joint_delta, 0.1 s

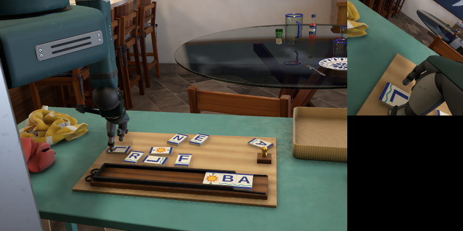R joints -36 88 93 -39 18, 446 314 44, -7 17 -98, 93 38 0, 33, tips 15 13 125, 15 78 125, 6 43 74. Torso joints 943. Base. Camera -256 -573 590, 68 62 -39, 65 -76 -7

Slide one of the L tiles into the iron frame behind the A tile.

R500502497501500501t500500500i500502500m500500501 B500500500
